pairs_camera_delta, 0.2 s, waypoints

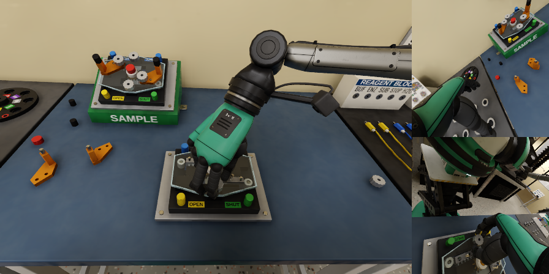R 21 80 363, -7 74 67, -65 48 -59, 26, tips 17 27 124, 25 67 125, 6 69 124, -10 43 56, -22 42 51. L -453 0 290, -6 73 69, 10 69 -72, 96, tips 15 12 123, 21 -106 124, 4 -106 125, -13 -107 122, -28 -104 102. Base. Head -16 32. Camera 378, 6 -73 -69

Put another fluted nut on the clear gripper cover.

R: position x=-2 y=+1 z=-1 rotation rx=+1.4 ry=-23.4 rz=-22.1 grip=+1 thumb thumb_x=+0 thumb_y=-1 thumb_z=+0 index index_x=+0 index_y=-1 index_z=+0 ring ring_x=-1 ring_y=+0 ring_z=+0 little little_x=+0 little_y=+0 little_z=+0 | L: position x=+0 y=+0 z=+0 rotation rx=+0.0 ry=+0.1 rz=+0.0 thumb thumb_x=+0 thumb_y=+0 thumb_z=+0 middle middle_x=+0 middle_y=+0 middle_z=+0 | base forward=+0 left=+0 turn_left=+0.0 | head pan=-0.2 tilt=-0.1
